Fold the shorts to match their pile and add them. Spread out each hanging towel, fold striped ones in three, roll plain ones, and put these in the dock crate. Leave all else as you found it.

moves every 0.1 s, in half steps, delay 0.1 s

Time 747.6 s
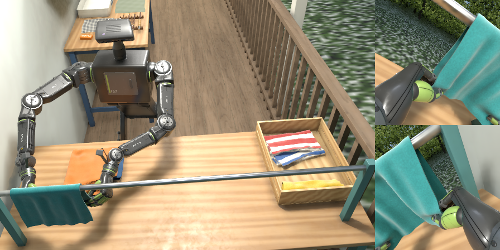C541 R347781456581539457454498411000t514539624i522549625m505548626r487547622l472549610e309740570 L391781459424539448444501583000t515460625i522448626m505450627r487453622l472451609e467768559

R501498502e501518502
Re503516497
Re503512501
R503496503500500500500e502514499
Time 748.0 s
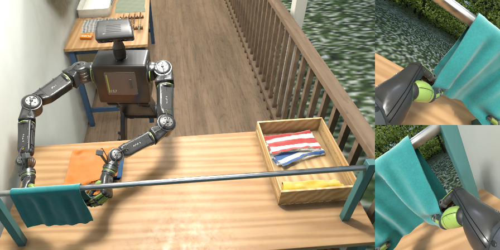C541 R347781456581539457454498411000t514539624i522549625m505548626r487547622l472549610e308742571 L391781459424539448444501583000t515460625i522448626m505450627r487453622l472451609e467768559

Re503510501
hold
R501494504500500500500
hold
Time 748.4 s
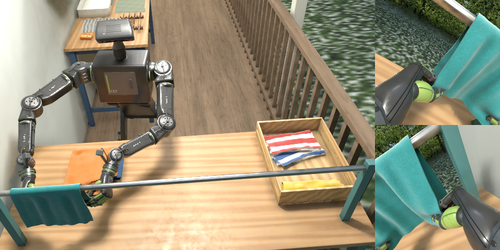C541 R347781456581539457454499411000t514539624i522549625m505548626r487547622l472549610e308743571 L391781459424539448444501583000t515460625i522448626m505450627r487453622l472451609e467768559

hold
R503498503
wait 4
R503492510503504501500 L503494510505502503500
R503490518504508501500 L503492518509502503500
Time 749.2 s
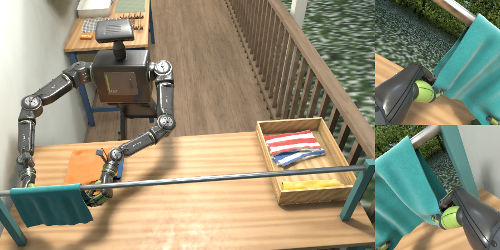C541 R347781456581539457454499411000t514539624i522549625m505548626r487547622l472549610e307742572 L391781459424539448444500583000t515460625i522448626m505450627r487453622l472451609e467767559

R503484529508514500500 L504486526513500507500e518488497
R502482535513516500500 L502482533515502508500
R503478537513518500500 L504478534518502509500
R505478536513518500500e490446516 L506478534519502509500
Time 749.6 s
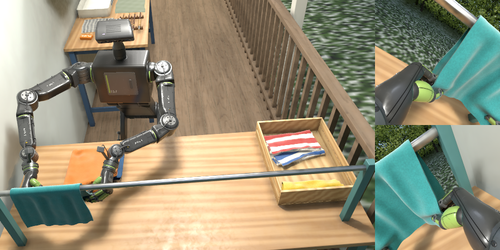C541 R347778462576543451444505417000t514539624i522549625m505548626r487547622l472549610e302731576 L391779465422541453445489583000t515460625i522448626m505450627r487453622l472451609e472765558

R505478536513518502500e492454515 L506478532519502509500
R504476534513518502500e496454514 L504476532518502509500
R504474534513518500500e497462511 L506474532518502509500
R506472534514514498500e496466514 L508470531518502511500
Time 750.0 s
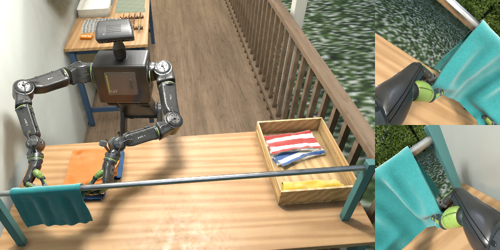C541 R347774469568548445433512427000t514539624i522549625m505549626r487547622l472549610e300722580 L392774472418541460447474581000t515460625i522448626m505450627r487453622l472451609e477763558

R506472532515510495500e496470514 L508472531516498512500
R507470529516506491500m500487493e496472514 L510470531514496512500
R507470529516504491500e494480514 L509468529514496510500
R508466527514504491500e492488513 L512468526514496510500
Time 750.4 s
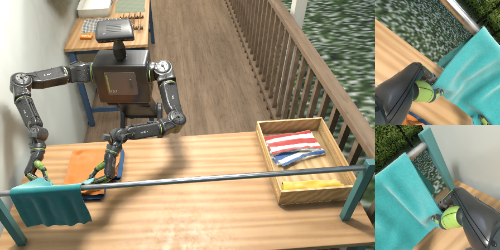C541 R347768475567551446429524434000t514539624i522549625m505549626r487547622l472549610e298717584 L393768478416539463448460576000t515459625i522448626m505450627r487453622l472451609e480761558

R512464526514502491500e493492511 L512468526514496510500
R512464524514502491500e491498511 L512466526512496511500
R512466524514504491500e492502509 L512466524512496511500
R509466522512504492500 L513466521511496509500
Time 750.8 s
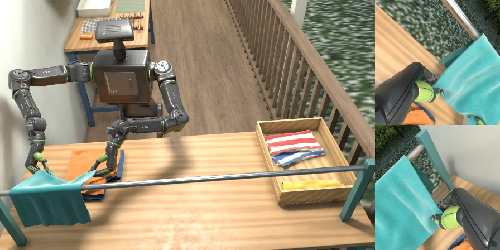C541 R349760481569552450429536440000t514539624i522549625m505549626r487547622l472549610e296716586 L395760484414535464450448569000t515459625i522448626m505450627r487453622l472451609e483759558

R508470519508502493500 L512472517509498508500
R508478512507502496500 L509480514506498505500
R506488506 L505488509503500503500
L503494503503500501500
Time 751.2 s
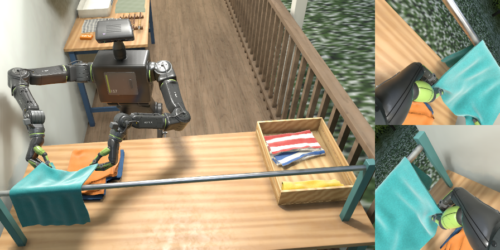C541 R350756484570552451429542443000t514539624i522549625m505549626r487547622l472549610e296714587 L397756486413534464451443565000t515459625i522448626m505450627r487453622l472451609e484758559

hold
hold
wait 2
R501496502
hold
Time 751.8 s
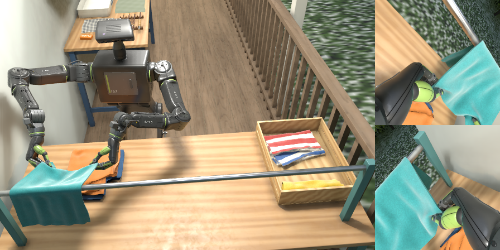C541 R350756484570552451429542443000t514539624i522549625m505549626r487547622l472549610e296714588 L397756486413534464451442565000t515459625i522448626m505450627r487453622l472451609e484757558

hold
hold
L503496503
R504488507502500499500 L506488506
R508476512503500497500 L509476510
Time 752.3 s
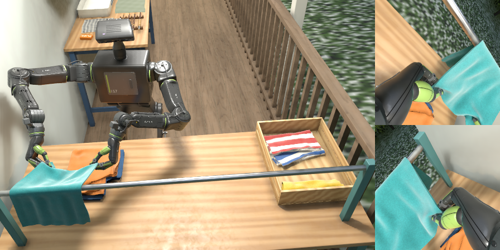C541 R350755484570553452429542444000t514539624i522549625m505549626r487547622l472549610e295714588 L397755487413534465451442565000t515459625i522448626m505450627r487453622l472451609e484757558

R511462515503498495500 L514464517503498501500
R514454519505498494500 L517454520505498503500e510472497
R517450522505498494500 L517450520505498503500
R517450522505498494500 L517450520503498503500
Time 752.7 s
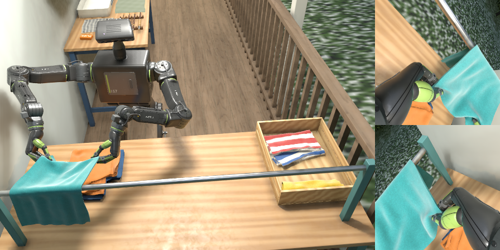C541 R353746487573551454432547444000t514539624i522549625m505549626r487547622l472549610e295711590 L400747490413534464451439563000t515459625i522448626m505450627r487453622l472451609e486752558

R515452521505498496500 L517450520503498503500
R514450519505498496500e506482505 L517450520505498503500
R514450519505498494500e508480504 L517450520504498501500
R515448521505498494500e506482505 L515450521504498501500
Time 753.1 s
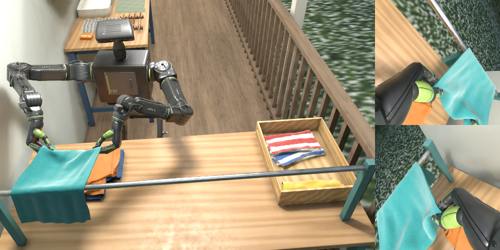C541 R356735492575550457434552445000t514539624i522549625m505549626r487547622l472549610e296708591 L404735494413534464451437560000t515459625i522448626m505450627r487453622l472451609e488747558

R515450521505498494500e506484505 L515448521
R514450519503496495500 L515448521503500501500
R514450519501496496500 L516450518
R514448519501496496500 L516448518501500502500
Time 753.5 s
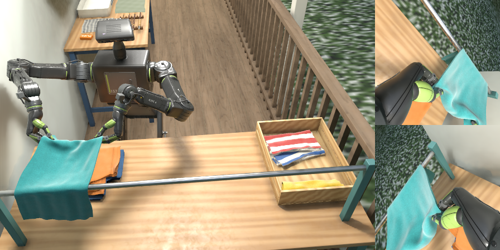C541 R358726495578548459437555445000t514539624i522549625m505549626r487547622l472549610e296705593 L406726498413534464451435558000t515459625i522448626m505450627r487453622l472451609e488741557

R514448519 L514450519
R514450519499496496500 L512450519498500501500
R514450519499496496500 L514448519
R512450517499496496500 L514448517
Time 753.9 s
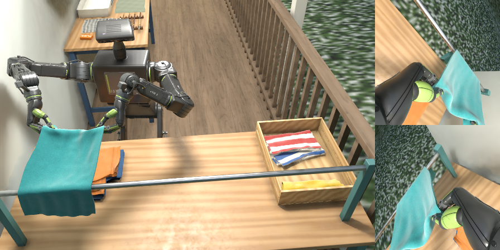C541 R361714499580546461440557443000t514539624i522549625m505549626r487547622l472549610e297702594 L409714502413533464451435559000t515459625i522448626m505450627r487453622l472451609e488735558

R514448517499496496500e511480503 L514450517e501466504
R514448519501496496500 L512450519
R514448519 L514448519
R514450517499496496500 L514448517498500501500
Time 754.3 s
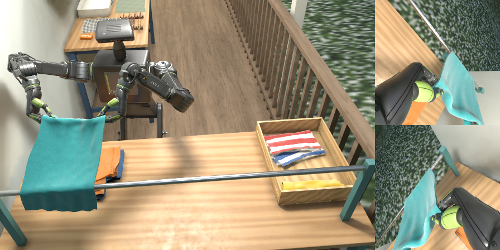C541 R364703502582543463443558442000t514539624i522549625m505549626r487547622l472549610e299698595 L412703505413533464451435559000t515459625i522448626m505450627r487453622l472451609e488728558

R514450517499496496500 L514448517
R512450517499496496500 L512450517
R512448517497496497500 L512450519497500499500
R512448519497496497500 L512448519496500499500
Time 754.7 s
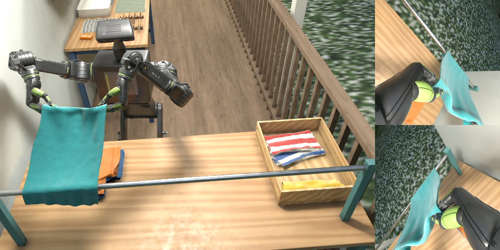C541 R366694505584541465446559439000t514539624i522549625m505549626r487547622l472549610e302695595 L414694508413533463451436559000t515459625i522448626m505450627r487453622l472451609e487721559

R514450519497496497500e514480504 L514448519
R514450517496498495500 L514450517496500501500
R512448517496498495500 L512450517496500499500
R512450517497496497500 L512448517496500499500
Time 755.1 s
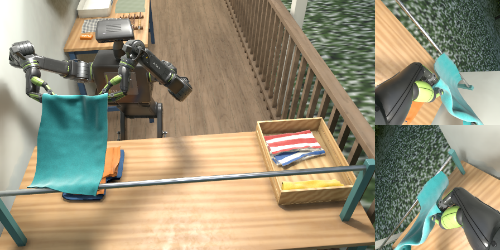C541 R369683509586537466450559437000t514539624i522549625m505549626r487547622l472549610e304691596 L417683511413532462451438561000t515459625i522448626m505450627r487453622l472451609e486714561

R512450517495496497500 L512448519496500501500
R512450519494496495500 L512450519496500501500
R513450521496496495500 L514450519496500499500
R514450519496496495500 L514448519494500500500e501466516
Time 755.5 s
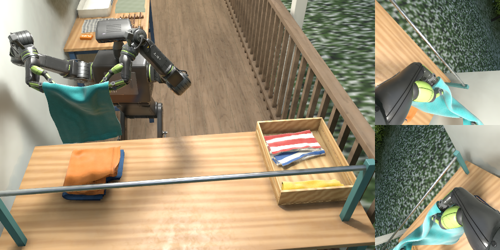C541 R371672512588534468453559434000t514539624i522549625m505549626r487547622l472549610e307688596 L419672515413531461451440563000t515459625i522448626m505450627r487453622l472451609e485707563

R516450518494496495500 L517450520
R517454520495494497500e518482505 L517454520496500499500
R514460519497494497500 L514462517496500499500
R510472513497496497500 L510472513e509482514
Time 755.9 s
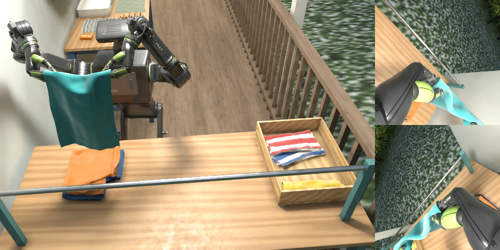C541 R375663516590531470457558430000t514539624i522549625m505549626r487547622l472549610e311685597 L422663518413530461451442565000t515459625i522448626m505450627r487453622l472451609e485700567

R506486506497498497500 L507486508498500501500
hold
R501498502 L501498502
hold
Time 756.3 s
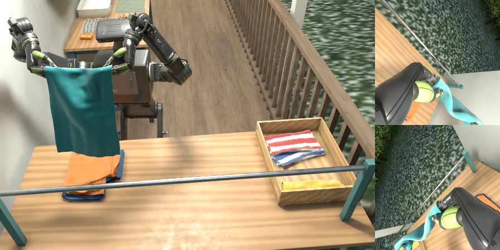C541 R375661516591529471459557429000t514539624i522549625m505549626r487547622l472549610e311684597 L423661519413529460451443565000t515459625i522448626m505450627r487453622l472451609e487699568

hold
hold
hold
hold
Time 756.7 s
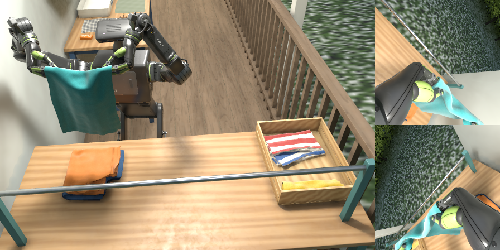C541 R375661516591529470459557429000t514539624i522549625m505549626r487547622l472549610e311684597 L423661519413529460451443566000t515459625i522448626m505450627r487453622l472451609e486699568

B499503500
B497510501
B494519503
R513496507 B490529505
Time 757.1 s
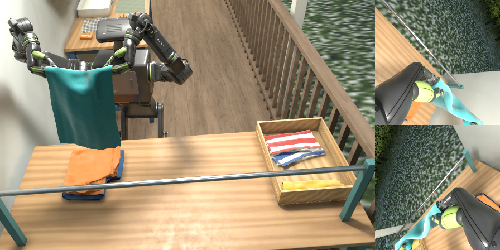C541 R378661517591529471459558429000t514539624i522549625m505549626r487547622l472549610e315684598 L425661520413530460450443565000t515459625i522448626m505450627r487453622l472451609e491699570

B487538506
B485546507
B482552508
B481556509
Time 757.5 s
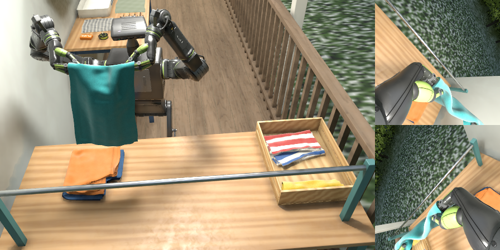C541 R406661524592529473461557428000t514539624i522549625m505549626r487547622l472549610e335684602 L453661528414529458449443564000t515459625i522448626m505450627r487453622l472451609e512699577

B480560509
B479562509
B479562510
B479562510
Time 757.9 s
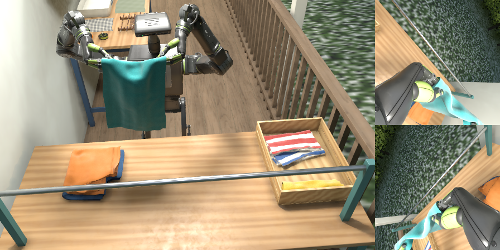C541 R432661531592529475463557427000t514539624i522549625m505549626r487547622l472549610e363684608 L479661536415529456447443563000t515459625i522448626m505450627r487453622l472451609e540699589

B480559509
B481555508
B483550508
B486543507
